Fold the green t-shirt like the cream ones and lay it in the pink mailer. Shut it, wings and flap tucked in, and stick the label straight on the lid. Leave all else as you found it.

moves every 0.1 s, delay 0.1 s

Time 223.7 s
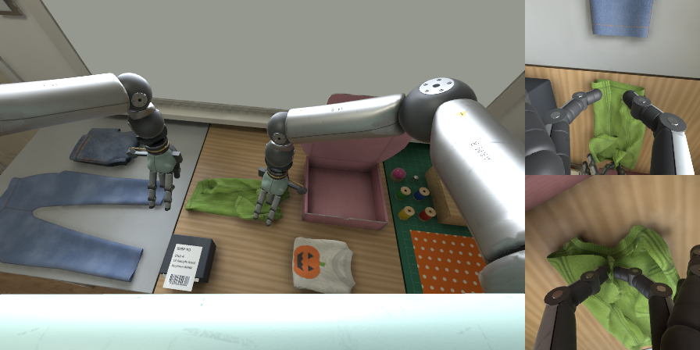C558 R507674340498600495458495409001t500488642i523593637m500507642r477591639e568562321 L429655347499600492515508599025t500522645i523397629m500479646r477399630e386551304 E500557

Ri500493504m500485493
Rt500513495i500493504m500484493
Rt500513494i500493504m500483492
hold
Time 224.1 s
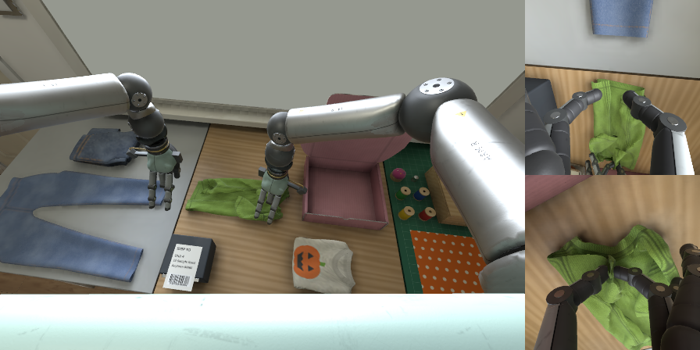C558 R507674340498600495458495409001t500488643i523584642m500507643r477585643e568562321 L429655347499600492515508599025t500522645i523397629m500479646r477399630e386551304 E500557

Rt500514494i500497501
hold
R501498499i500499500
R501494501i500499500m500482491
R502489503
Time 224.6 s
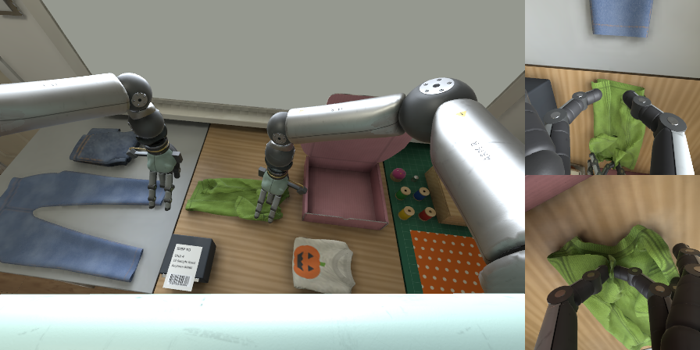C558 R507674340498600495458495409001t500489644i523578645m500507643r477584643e568562321 L429655347499600492515508599025t500522645i523397629m500479646r477399630e386551304 E500557

R503487504
R503485505
R503485507
R502485509
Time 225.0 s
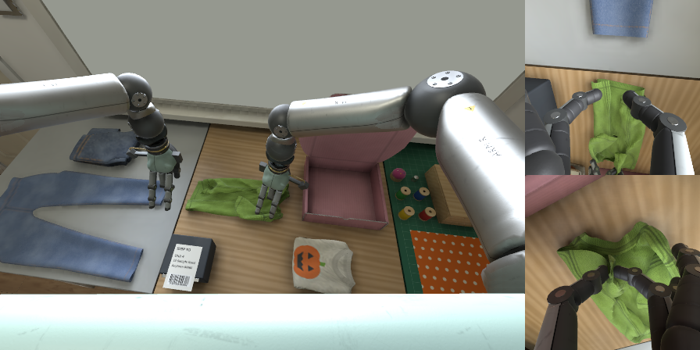C558 R508669342498600496458495409001t500489644i523578645m500507644r477584643e569559321 L429655347499600492515508599025t500522645i523397629m500479646r477399630e386551304 E500557

R502485510
R503485510
R504487510
R503488511
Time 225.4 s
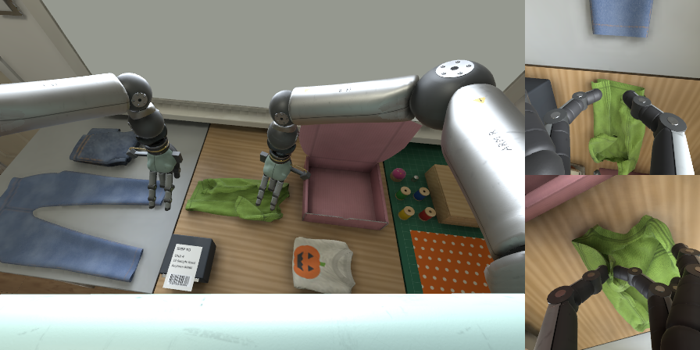C558 R509663347498600495458495409001t500489644i523578645m500507644r477584643e570555322 L429655347499600492515508599025t500522645i523397629m500479646r477399630e386551304 E500557

R503490510
R502492509
R501495505
hold
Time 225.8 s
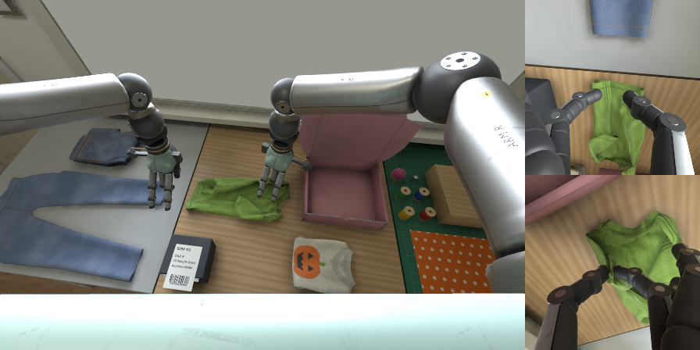C558 R510659351498600495458495409001t500489644i523578645m500507644r477584643e569553322 L429655347499600492515508599025t500522645i523397629m500479646r477399630e386551304 E500557

hold
hold
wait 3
R500496495
R498493491
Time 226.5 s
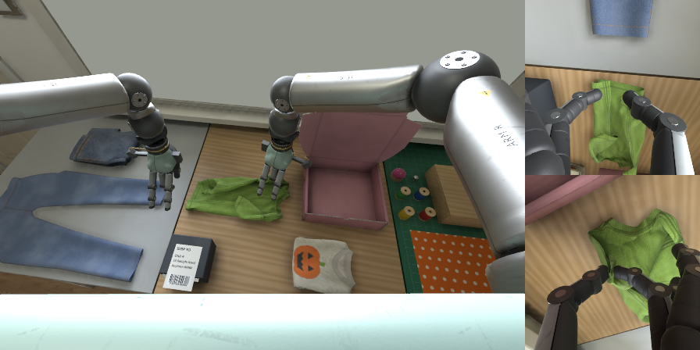C558 R510659352498600495458495409001t500489644i523578645m500507644r477584643e569552322 L429655347499600492515508599025t500522645i523397629m500479646r477399630e386551304 E500557

R497494489
R497498488
R497502487
R496505485
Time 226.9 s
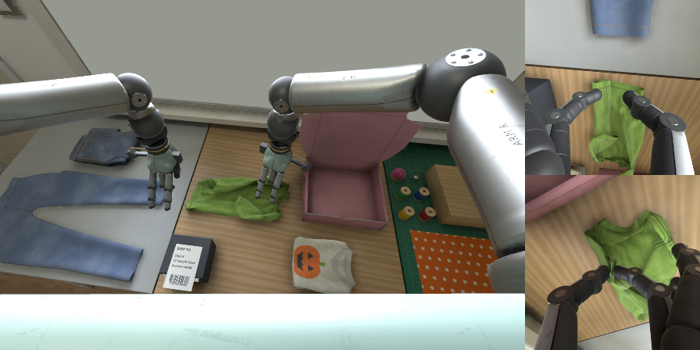C558 R508657348498600496458495409001t500489644i523578645m500507644r477584643e570552322 L429655347499600492515508599025t500522645i523397629m500479646r477399630e386551304 E500557

R496508485e497504500
R496509484
R497510485499502501500
R497512486497504502500
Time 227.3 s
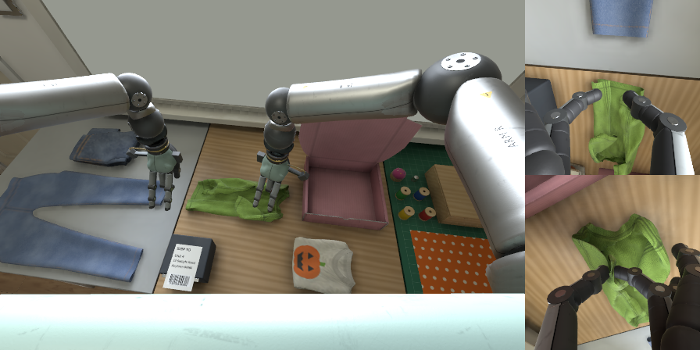C558 R506660342498600496458495409001t500489644i523578645m500507644r477584643e569553322 L429655347499600492515508599025t500522645i523397629m500479646r477399630e386551304 E500557

R497513488496504502500
R497514489497504502500
R497514490498504501500
R498513492498503501500
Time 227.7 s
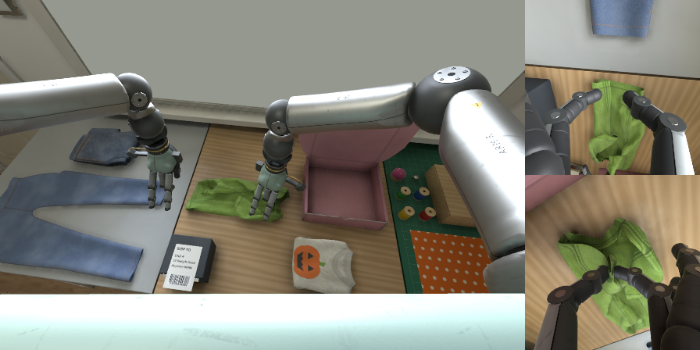C558 R505666337495599491453490412001t500489644i523578645m500507644r477584643e570559321 L429655347499600492515508599025t500522645i523397629m500479646r477399630e386551304 E500557

R499512494
R500512495
R499511496
R500510497
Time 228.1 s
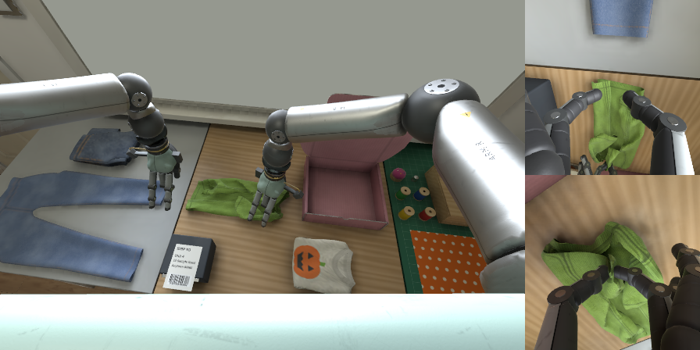C558 R504672334494599489451488414001t500489644i523578645m500507644r477584643e569563321 L429655347499600492515508599025t500522645i523397629m500479646r477399630e386551304 E500557

R501506498
R501501498
hold
R501499499
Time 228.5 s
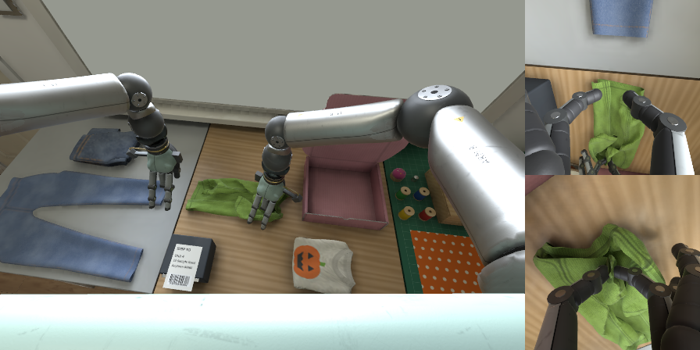C558 R503675334494599489451488414001t500489644i523578645m500507644r477584643e568565320 L429655347499600492515508599025t500522645i523397629m500479646r477399630e386551304 E500557

hold
Rt500510496i500507497m500487495r500508495
R500499498t500503499i500514493m500497500r500514490
R500499497t500498501i500518489m500504503r500512491
R500499497t500496501m500507503r500513490
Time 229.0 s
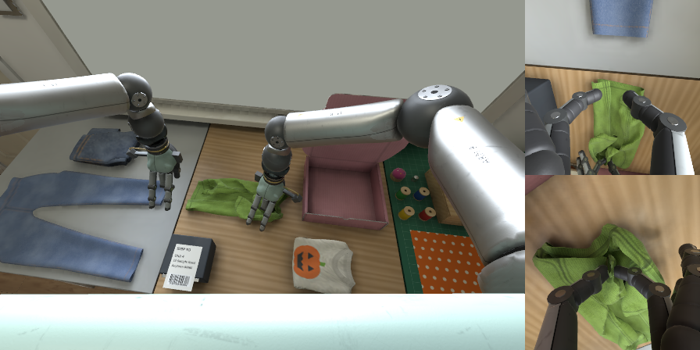C558 R503675333494599489451488414002t500488644i523587640m500508645r477592638e568565320 L429655347499600492515508599025t500522645i523397629m500479646r477399630e386551304 E500557

Rt500494501i500512491m500509502r500510491
R500499498t500497501m500504501r500509492
R500500497t500496500i500505496m500504500r500504496
R500500497t500499500m500501500r500504496
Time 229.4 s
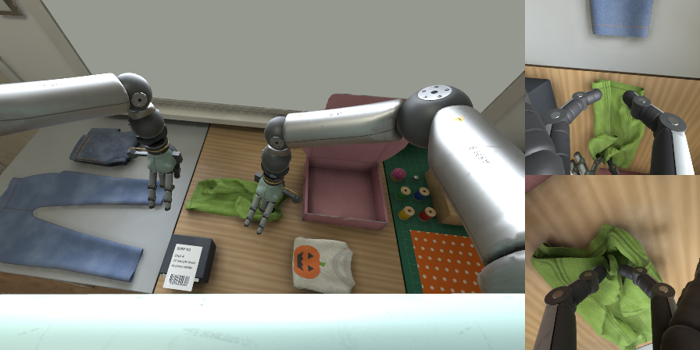C558 R503675333494599489451488414013t500484645i523601631m500515647r477599632e568565320 L429655347499600492515508599025t500522645i523397629m500479646r477399630e386551304 E500557

R500499498t500496500m500504500
R500497498t500499500i500501499m500501500r500504496
R500487498t500496500m500504500
R500477498t500496500
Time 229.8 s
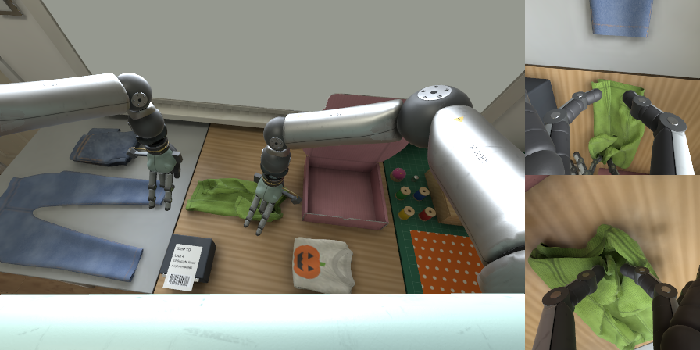C558 R503674332494599489451488414019t500481645i523602629m500518647r477598633e568565320 L429655347499600492515508599025t500522645i523397629m500479646r477399630e386551304 E500557

R500475498501499500500
R499478497501497500500r500504496
R496482495502493499500e494486503
R491486494503489499500e486487504
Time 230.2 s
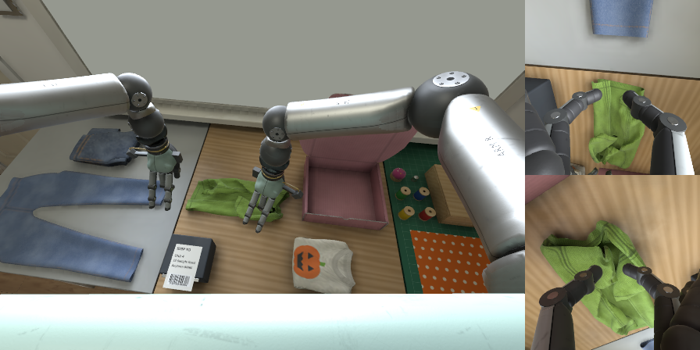C558 R502664331494599491454489412025t500478645i523603629m500521647r477598633e570560321 L428655347499600492515508599025t500522645i523397629m500479646r477399630e386551304 E500557

R484490492504487498500r500506494
R479491491504487498500
R476493490504488499500r500504496
R475495491504489499500r500504496
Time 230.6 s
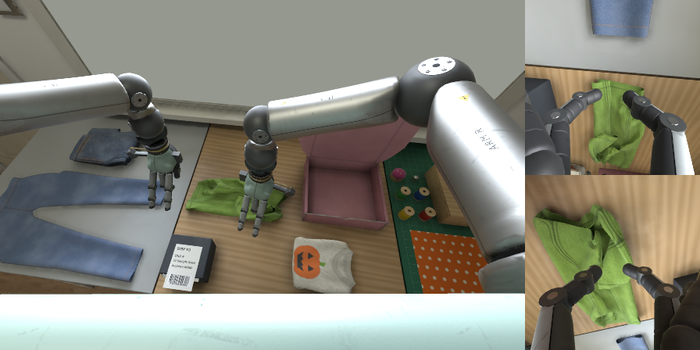C558 R494660328498600496471495404025t500478645i523603629m500521647r477599632e563555323 L429655347499600492515508599025t500522645i523397629m500479646r477399630e386551304 E500557

R474496490503490499500
R477498491502491499500r500504496
R486499494
R496499497501499500500
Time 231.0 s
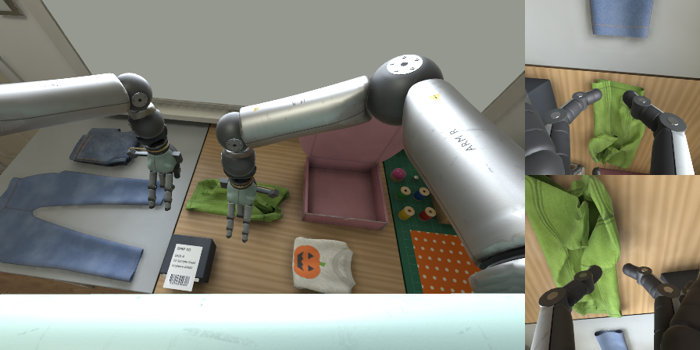C558 R484659325500600499485499401025t500478645i523603629m500521647r477598633e551554323 L429655347499600492515508599025t500522645i523397629m500479646r477399630e386551304 E500557

R501499499
Rr500504496
hold
hold
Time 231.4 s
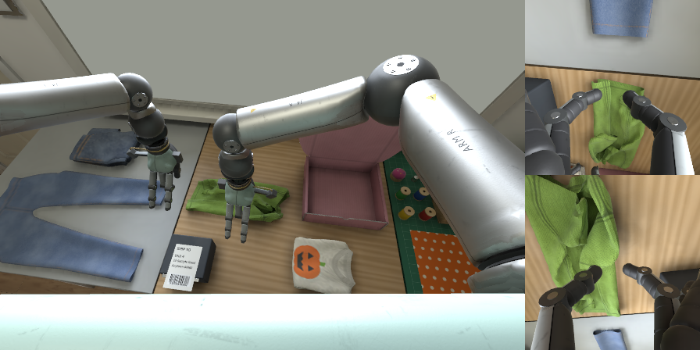C558 R484659325500600500485500401025t500478645i523603629m500521647r477598633e550554322 L429655347499600492515508599025t500522645i523397629m500479646r477399630e386551304 E500557

R500503499
R499508499r500504496
R500511500
R500511500
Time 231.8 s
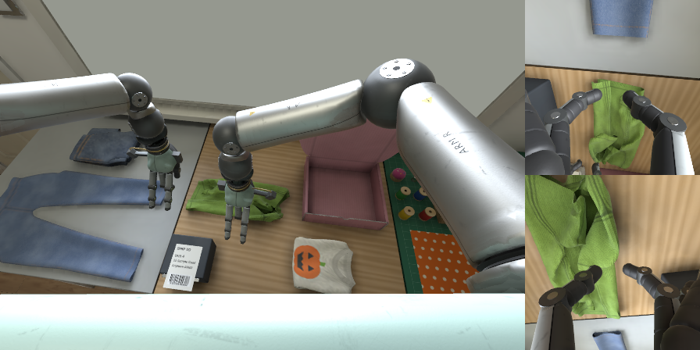C558 R483661325500600500485500401025t500478645i523603629m500521647r477598633e549555322 L429655347499600492515508599025t500522645i523397629m500479646r477399630e386551304 E500557

R499513499
R499514499r500504496
R500514499
R501514499
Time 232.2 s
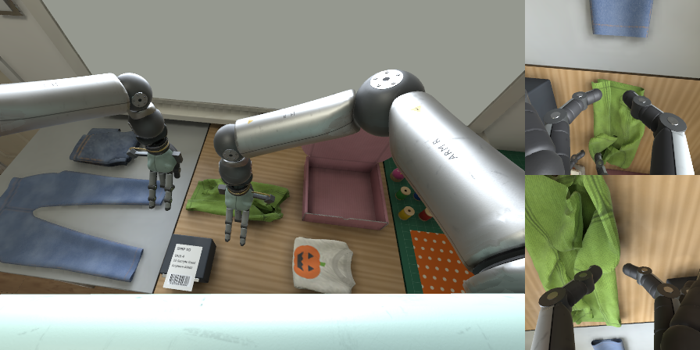C558 R483667325500600500485500401025t500478645i523603629m500521647r477597634e548559322 L429655347499600492515508599025t500522645i523397629m500479646r477399630e386551304 E500557

R501513499
R501512499
R502511499r500504496
R502509499t500502500m500498500r500505495
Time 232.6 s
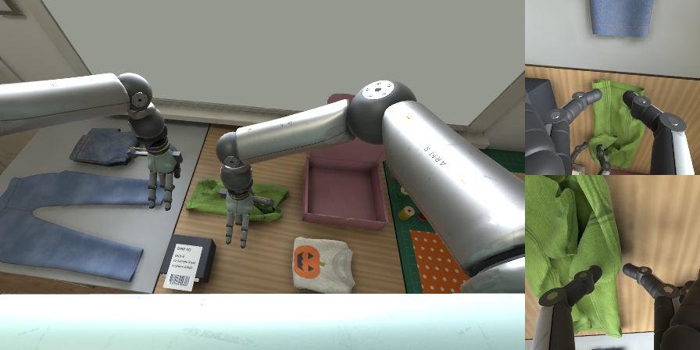C558 R483673325500600500485500401025t500478645i523603629m500521647r477597634e546563321 L429655347499600492515508599025t500522645i523397629m500479646r477399630e386551304 E500557

R501505500t500504499i500498501m500494498r500504496
R500501500t500502500i500500501m500498500r500505495
R501499501m500498500
R501499501t500506498i500499501m500492497r500504497
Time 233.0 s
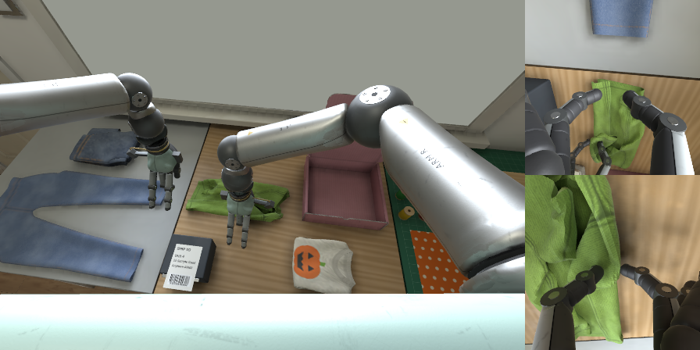C558 R483676325500600500485500401020t500480645i523602629m500517646r477597634e546565320 L429655347499600492515508599025t500522645i523397629m500479646r477399630e386551304 E500557

R501499501t500512496i500495504m500482493r500501499
R501499500t500517493i500494505m500476488r500497502
R501499501i500494505m500482491r500493505
Rt500512496i500494505m500486494r500494505
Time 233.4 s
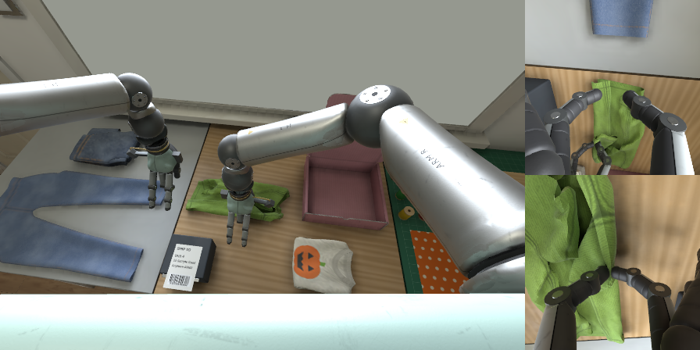C558 R483676326500600500485500401000t500488642i523597633m500505642r477597634e546565320 L429655347499600492515508599025t500522645i523397629m500479646r477399630e386551304 E500557

R501499501i500493505r500493504
R502499501i500493504m500485493r500493504
Rt500512495i500493504m500484493r500494504
R501499500t500513494i500493504m500483492r500493504
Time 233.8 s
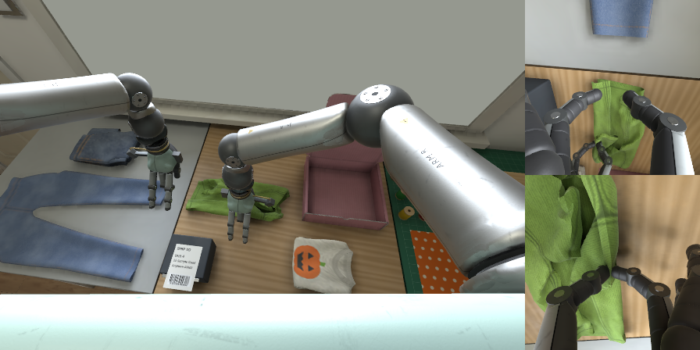C558 R483675327500600500485500401000t500488643i523589639m500505643r477588640e546564320 L429655347499600492515508599025t500522645i523397629m500479646r477399630e386551304 E500557

R501499500i500493504r500493504
Ri500493504r500496502
R502495498i500493503r500497501e500495501
R503489496r500497501e502492502
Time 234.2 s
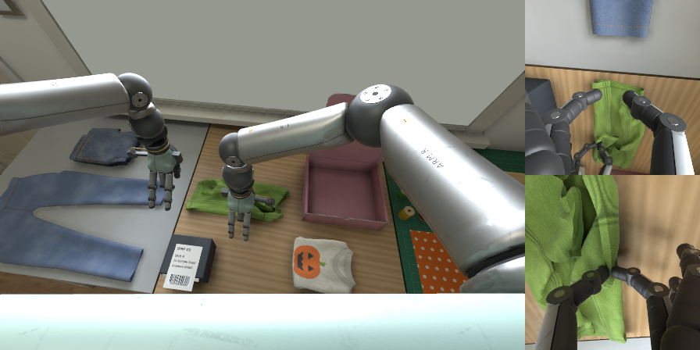C558 R483675327500600500485500401000t500488643i523582643m500505643r477582644e546564320 L429655347499600492515508599025t500522645i523397629m500479646r477399630e386551304 E500557

R504486495r500497501e505492502
R505485494r500498501e505490503
R505484494e505489503
R506483495e507491502
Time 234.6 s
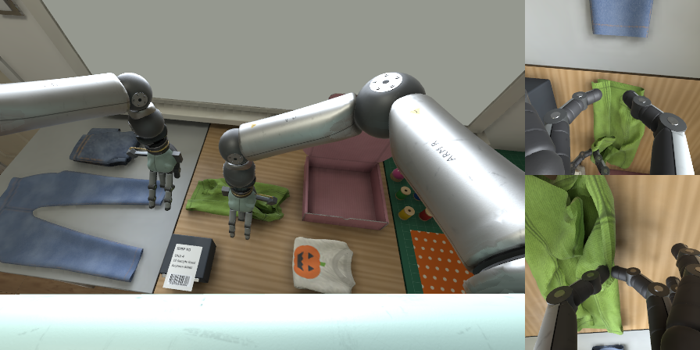C558 R485669325500600500485500401000t500488643i523577645m500505643r477578645e548560322 L429655347499600492515508599025t500522645i523397629m500479646r477399630e386551304 E500557

R508483496
R509484497
R509485497
R509486497
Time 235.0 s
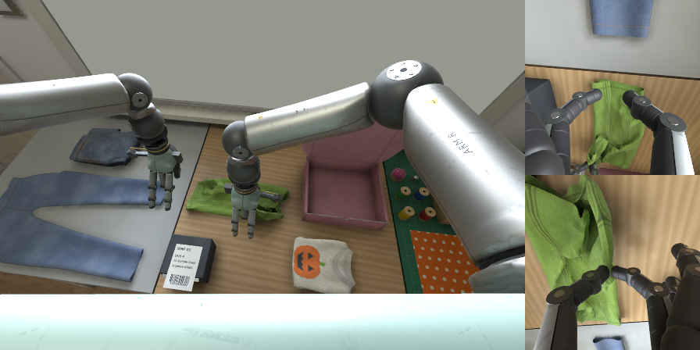C558 R487663324500600500485500401000t500488643i523577645m500505643r477578645e552556322 L429655347499600492515508599025t500522645i523397629m500479646r477399630e386552304 E500557

R509488497
R508489497
hold
R502497499
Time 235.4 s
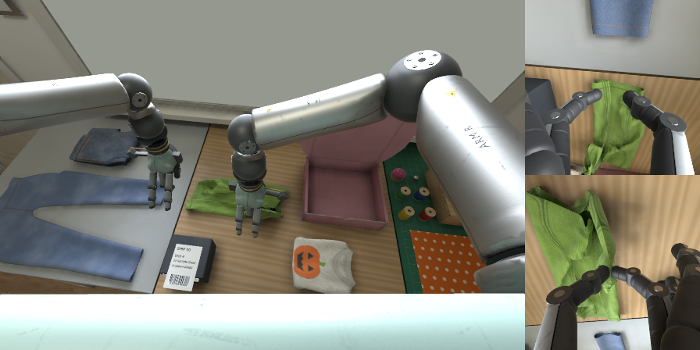C558 R491658323500600500485500401000t500488643i523577645m500505643r477578645e557553323 L429655347499600492515508599025t500522645i523397629m500479646r477399630e386552304 E500557

hold
hold
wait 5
R502502493499500500500
R503504487498500500500
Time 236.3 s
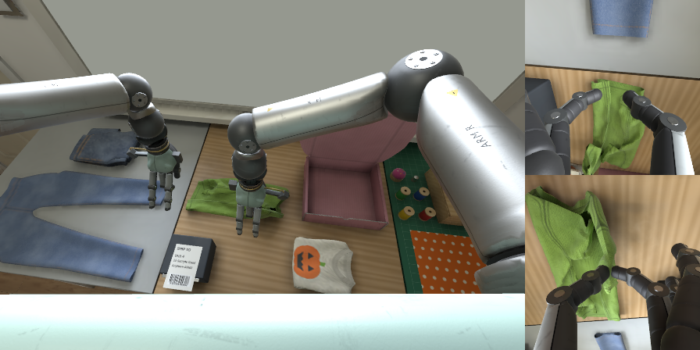C558 R491658323500600500485500401000t500488643i523577645m500505643r477578645e557552323 L429655347499600492515508599025t500522645i523397629m500479646r477399630e386552304 E500557

R504505484497500501500
R503506484497500501500
R503507482496500501500
R503508481496500501500
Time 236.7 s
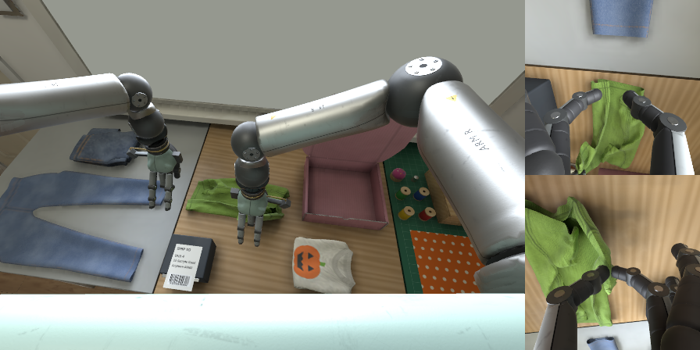C558 R492661316499600495485495401000t500488643i523577645m500505643r477578645e558555323 L429655347499600492515508599025t500522645i523397629m500479646r477399630e386552304 E500557

R503510480496500500500
R502511480497500500500
R501511481
R502512482t500514494
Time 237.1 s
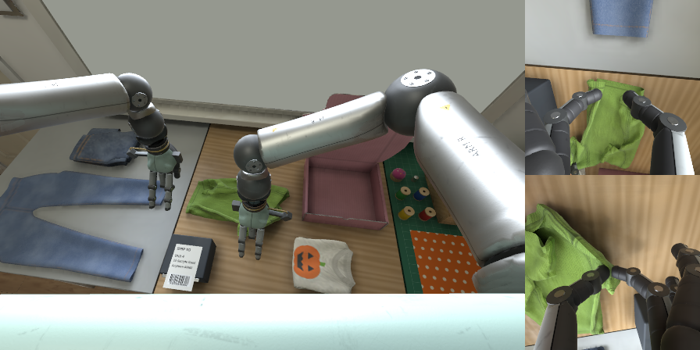C558 R493665308499600490485490402000t500488643i523577645m500505643r477578645e559559322 L429655347499600492515508599025t500522645i523397629m500479646r477399630e386552304 E500557

R502511484
R501511485
R501510486m500482491e496506499
R501509489
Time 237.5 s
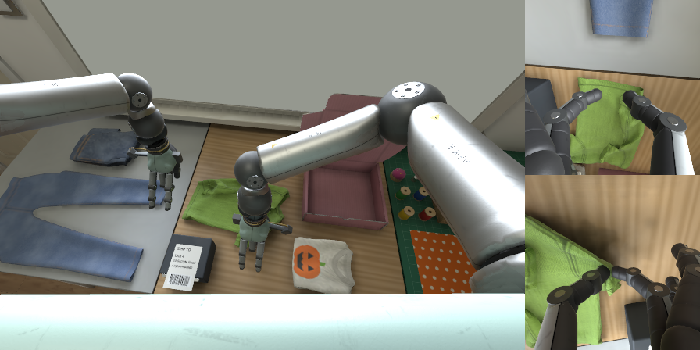C558 R493670302499600490485490402000t500488644i523577645m500505643r477578645e558564321 L429655347499600492515508599025t500522645i523397629m500479646r477399630e386551304 E500557

R501505494
R501501497
hold
hold
hold
